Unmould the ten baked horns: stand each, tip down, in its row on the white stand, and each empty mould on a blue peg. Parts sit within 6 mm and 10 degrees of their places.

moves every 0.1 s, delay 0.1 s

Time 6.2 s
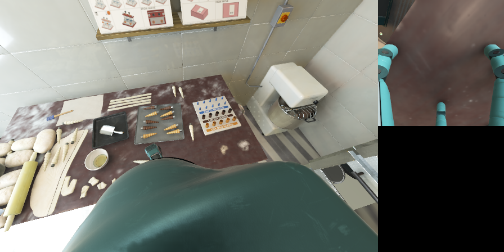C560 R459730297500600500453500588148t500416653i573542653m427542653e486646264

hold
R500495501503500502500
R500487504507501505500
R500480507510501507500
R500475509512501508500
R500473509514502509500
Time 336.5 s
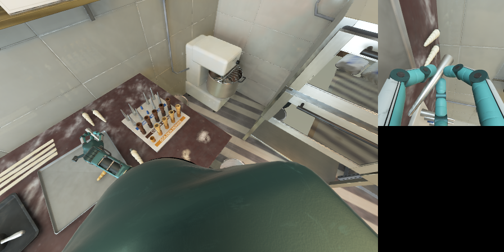C560 R362665335444521580528414542015t500483652i512507651m485508652e458636267

R501491518513491491500
R502491518513491491500
R502490519513491491500
R502490519513491491500
R502490518513491490500
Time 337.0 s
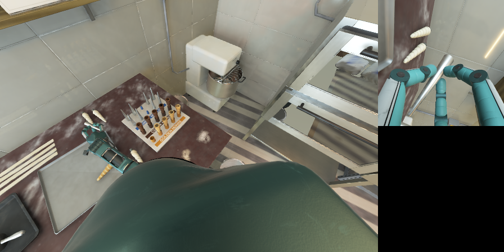C560 R362660345434512574507403522015t500483652i512507651m485508652e458635272

R503489518513491490500
R503489518513491490500
R503489519513491490500
R503488519512491490500
R504488518512491489500
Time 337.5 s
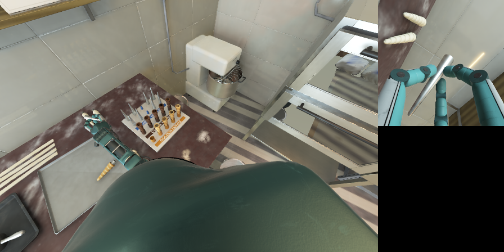C560 R363654355423508564487401497015t500483652i512507651m485508652e458633277

R504489516511492490500
R503493510507495494500
hold
R500500500501500499500
hold
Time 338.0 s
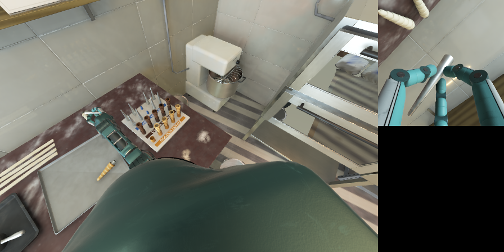C560 R365650361418510556475405481015t500483652i512507651m485508652e458631282

hold
R502494507505497496500m502498499
R504489514510493491500
R506486518511491489500
R507488517511491488500
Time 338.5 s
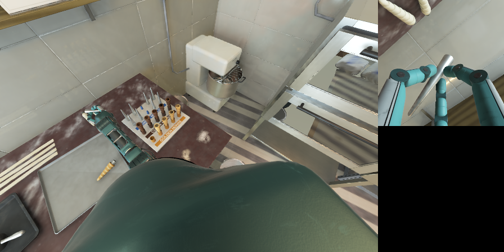C560 R366647364415512552468410469015t500483652i512507651m485508652e457629285

R507487517512492488500
R507488516512493487500
R508488516511493487500
R509489515510493487500
R511490516511493487500
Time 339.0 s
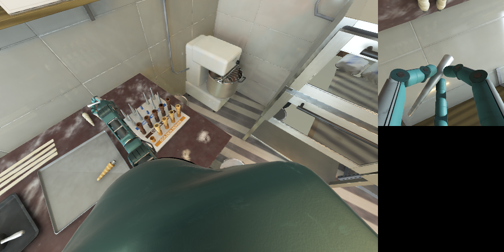C560 R369642372412522543457426449015t500483652i512507651m485508652e457625290

R512491515511493486500
R514494515510493486500
R516496514510493486500m501498499
R519500514510494486500m501498499
R521502514510494486500m502498499
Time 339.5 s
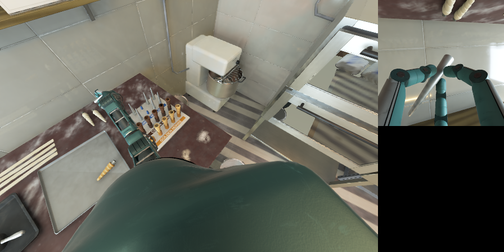C560 R376638380414537537449450430015t500483652i512507651m485509652e457621296

R523505513510494486500t500503499m503497499
R524506513509494486500
R525507512509493485500
R526508512509493485500
R527510511508493485500
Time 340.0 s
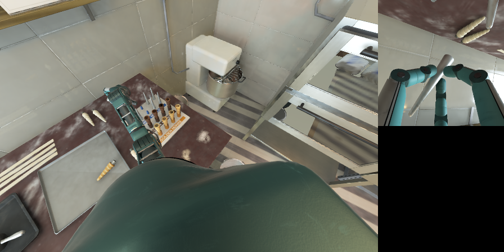C560 R389641387422552535448478417015t500483652i512507651m485509652e461621299

R528511511508493485500
R528513510508493485500
R528515509507492485500
R527517508507492484500
R525518507507492484500
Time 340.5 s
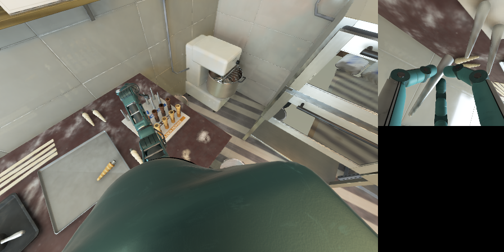C560 R404648393434568533458504409015t500483652i512507651m485509652e466622301

R523519505507493485500
R521518504507493485500
R518517503506493486500
R515514502505494488500
R509508501
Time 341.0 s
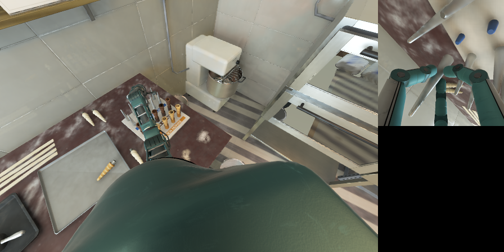C560 R416658395450580535475525406015t500483652i512507651m485509652e470624301

R503503501501499498500
hold
R499499500
hold
hold
hold
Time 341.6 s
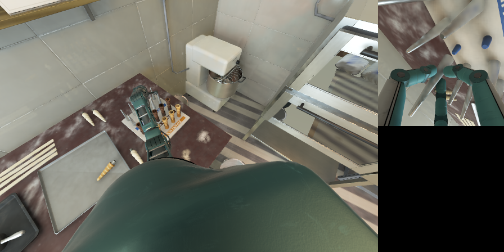C560 R419660396454582535479529406015t500483652i512507651m485509652e471625300

R499499499
hold
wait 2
R500501501499501500500
R500504501499501501500
R500510500
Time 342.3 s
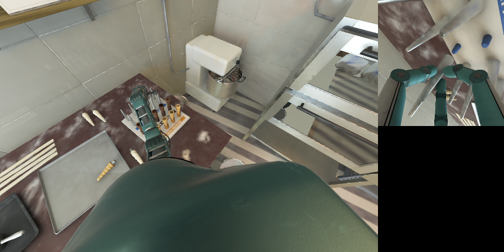C560 R418660396454582535479528406015t500483652i512507651m485509652e470625300

R501518499
R501522500
R500524500
R500520500
R500514499
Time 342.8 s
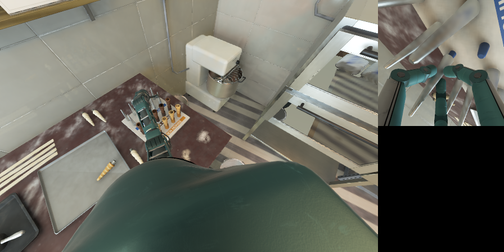C560 R419670396454582535478528406015t500483652i512507651m485509652e471625300

R500507500
hold
hold
hold
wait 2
R501501500
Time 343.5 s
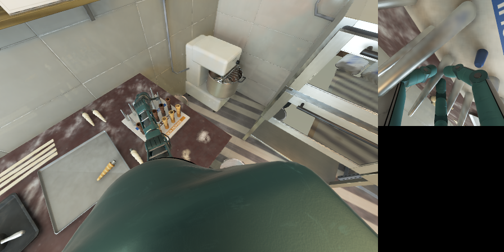C560 R418673396454582535478528406015t500483652i512507651m485509652e471625300

hold
hold
hold
Rt500501500m502499499
Rt500501500m501500500
